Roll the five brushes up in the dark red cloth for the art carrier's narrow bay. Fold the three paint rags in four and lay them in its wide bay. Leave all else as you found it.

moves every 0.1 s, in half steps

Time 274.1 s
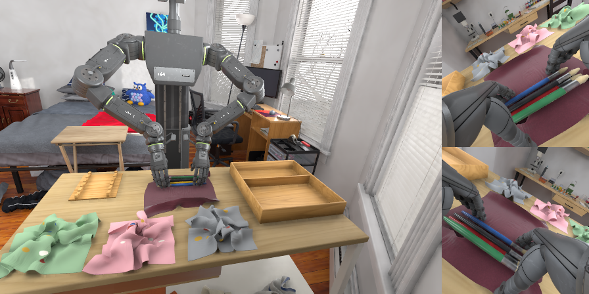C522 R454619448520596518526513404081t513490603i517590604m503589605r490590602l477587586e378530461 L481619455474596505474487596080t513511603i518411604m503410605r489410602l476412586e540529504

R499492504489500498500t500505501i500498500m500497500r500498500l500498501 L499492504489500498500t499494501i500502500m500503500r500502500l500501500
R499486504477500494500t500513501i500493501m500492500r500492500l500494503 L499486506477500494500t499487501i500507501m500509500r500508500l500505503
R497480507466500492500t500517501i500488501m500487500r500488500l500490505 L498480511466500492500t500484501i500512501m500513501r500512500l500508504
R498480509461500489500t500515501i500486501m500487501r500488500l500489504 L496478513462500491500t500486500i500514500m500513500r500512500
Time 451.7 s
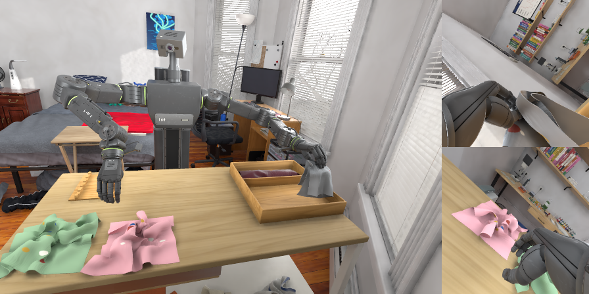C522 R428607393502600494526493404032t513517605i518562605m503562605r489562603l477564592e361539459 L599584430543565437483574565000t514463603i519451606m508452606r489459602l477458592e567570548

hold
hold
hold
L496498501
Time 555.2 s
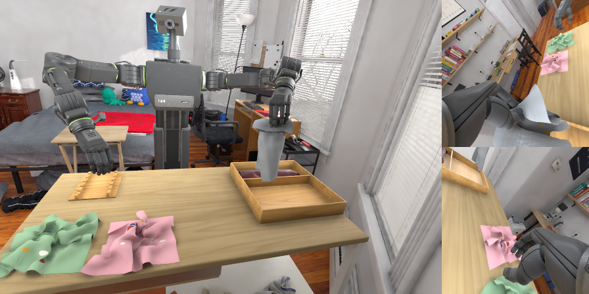C522 R420582391506600496581493442028t513519604i518560605m503560605r489560602l477562592e353520461 L547545420504600492544506590000t514468604i518455606m505456605r489461603l477460592e558517516

L510500508496520499500
L505498505
hold
hold
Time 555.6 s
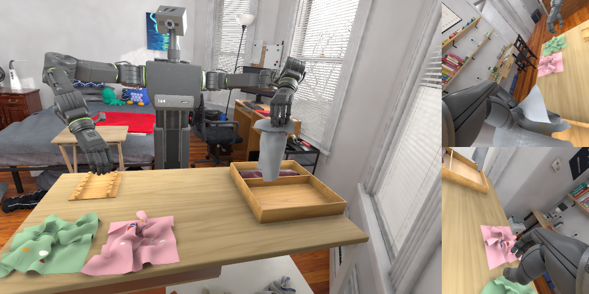C522 R420582391506600496581493442028t513519604i518560605m503560605r489560602l477562592e353520461 L548545420504599490550507587000t514468604i518454606m505456605r489461603l477460592e559519517

hold
hold
hold
hold
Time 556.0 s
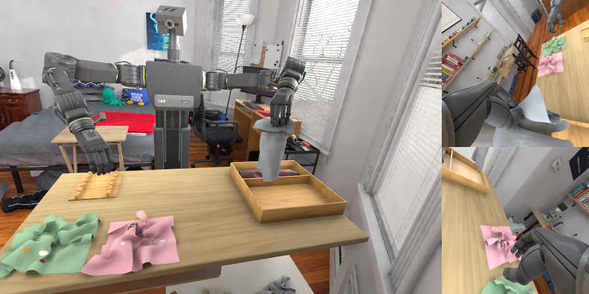C522 R420582391506600496581493442028t513519604i518560605m503560605r489560602l477562592e353520461 L548545420504599490550507587000t514468604i518454606m505456605r489461603l477460592e559519517

hold
L496498503
hold
hold
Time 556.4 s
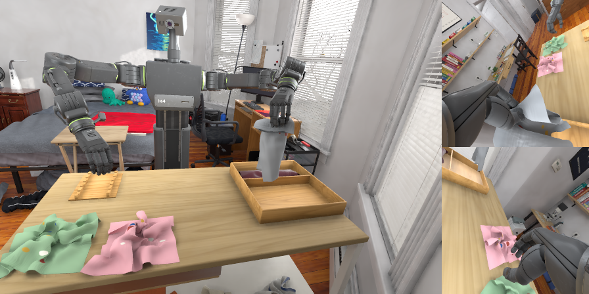C522 R420582391506600496581493442028t513519604i518560605m503560605r489560602l477562592e353520461 L548545420504599490549507587000t514468604i518454606m505456605r489461603l477460592e559519517

hold
hold
hold
L498498502
L496498503 B500501500
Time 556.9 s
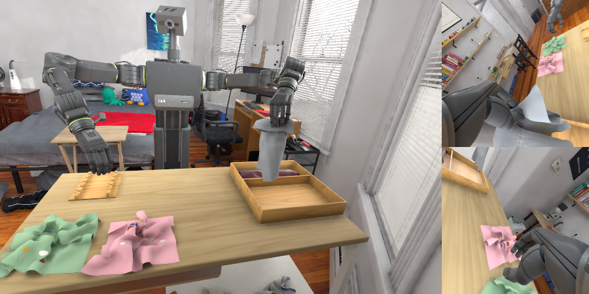C522 R420582391506600496581493442028t513519604i518560605m503560605r489560602l477562592e353520461 L548545420504599490549507587000t514468604i518454606m505456605r489461603l477460592e559519517

L494498503 B500503500
L490498502 B501504500
L490498502e496494499 B501505500
L486498501 B501505500
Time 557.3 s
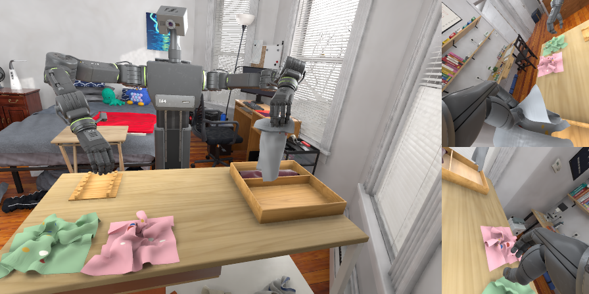C522 R422582391506600496581493442028t513519604i518560605m503560605r489560602l477562592e355520462 L548545420504599490549507587000t514468604i518454606m505456605r489461603l477460592e560518517

L484498501 B501506500
L480496502 B501507500
L480500502 B501509500
L478500500 B502509500
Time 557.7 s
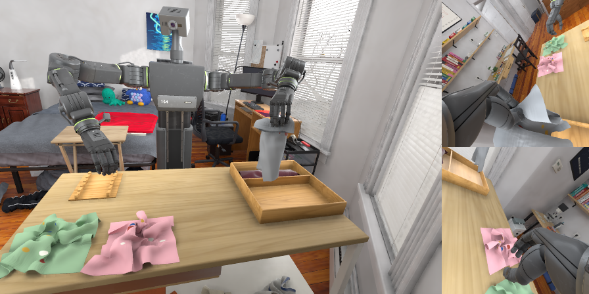C522 R424582392506600496581493442028t513519604i518560605m503560605r489560602l477562592e358521462 L548545420504599490549507587000t514468604i518454606m505456605r489461603l477460592e563518517

L476500500 B502510500
L473500499 B502511500
L469498500 B502512500
L470498502 B502512500
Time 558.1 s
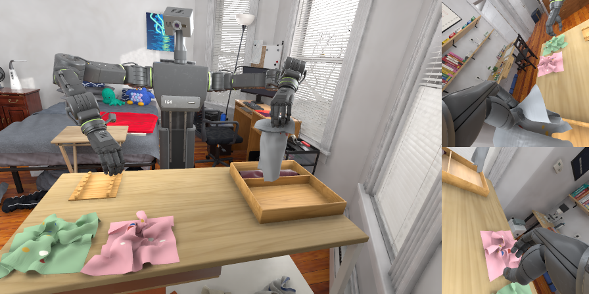C522 R429582392506600496581493442028t513519604i518560605m503560605r489560602l477562592e362521462 L549545420504599490549507587000t514468604i518454606m505456605r489461603l477460592e567517517

L467498500 B502513500
L465498500 B502513500
L463498499 B503514500
L461498499 B503515500
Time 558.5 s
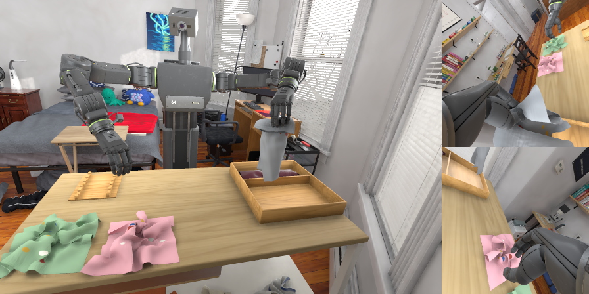C522 R435582393506600496581493442028t513519604i518560605m503560605r489560602l477562592e368521463 L549545420504599490549507587000t514468604i518454606m505456605r489461603l477460592e571517516

L461498499 B503516500
L461498499e492494491 B502516500
L459498499e490488490 B502516500
L455498500e490490488 B503517500
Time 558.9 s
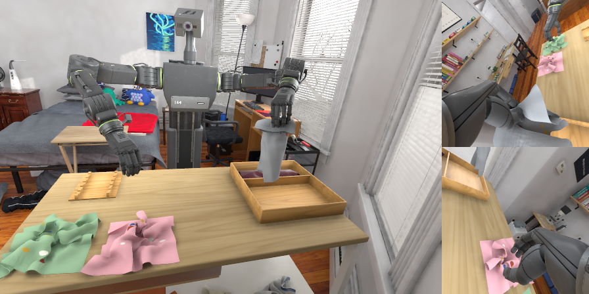C522 R441582393506600496581493442028t513519604i518560605m503560605r489560602l477562592e374520463 L549545420504599490549507587000t514468604i518454606m505456605r489461603l477460592e577516515

L455498500 B503517500
L455500498 B503517500
L457500498 B503517500
L453498499 B503518500
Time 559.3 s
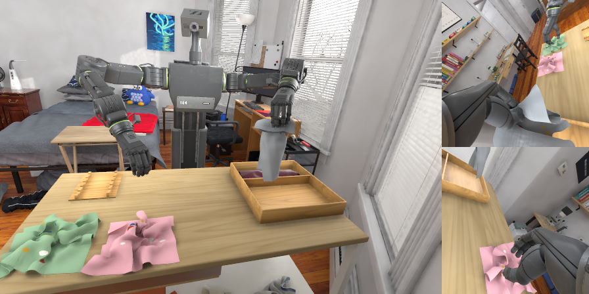C522 R448582394506600496581493442028t513519604i518560605m503560605r489560602l477562592e381520464 L549545420504599490549507587000t514468604i518454606m505456605r489461603l477460592e583515514

L453498499 B503519500
L455498498498500500500 B503519500
L455498498 B503518500
L455498498 B503518500
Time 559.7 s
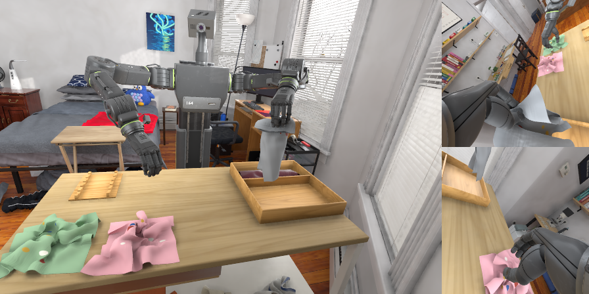C522 R456582395506600496581493442028t513519604i518560605m503560605r489560602l477562592e389520465 L549545420504599490549507587000t514468604i518454606m505456605r489461603l477460592e588514512

L453498499 B503518500
L453498499 B503518500
L455498498e480490479 B503518500
L455498500e480488481 B503518500
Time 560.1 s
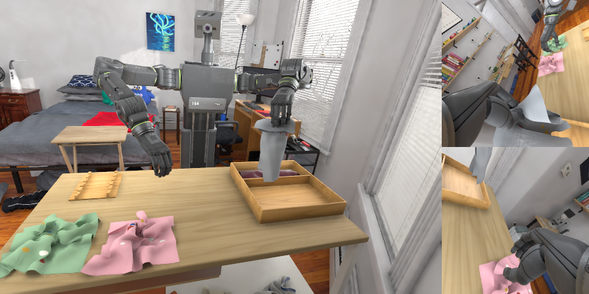C522 R463582395506600496581493442028t513519604i518560605m503560605r489560602l477562592e396520465 L549545420504599489549507587000t514468604i518454606m505456605r489461603l477460592e593513510

L455498500 B503517500
L457498500 B503517500
L457498498 B503516500
L459500497 B503516500
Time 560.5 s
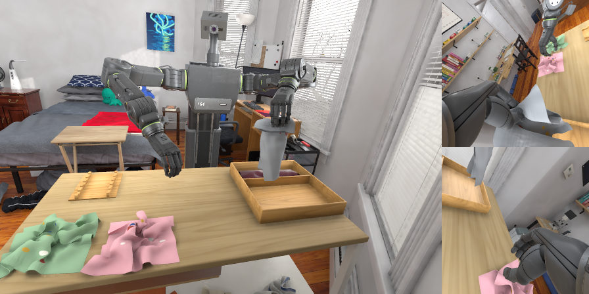C522 R470582396506600496581493442028t513519604i518560605m503560605r489560602l477562592e403520466 L549545420504599489549507587000t514468604i518454606m505456605r489461603l477460592e597512508

L459500499 B503516500
L459500499 B503516500
L464498501 B502515500
L465498500 B502514500
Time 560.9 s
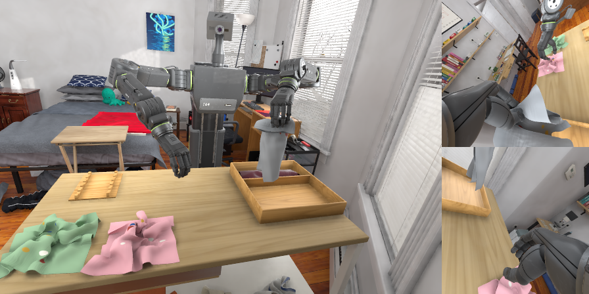C522 R477582396506600496581493442028t513519604i518560605m503560605r489560602l477562592e410520467 L549545420504599490549507587000t514468604i518454606m505456605r489461603l477460592e601511506

L465498500 B502513500
L465498500 B502512500
L467498500 B502512500
L471498499 B502511500
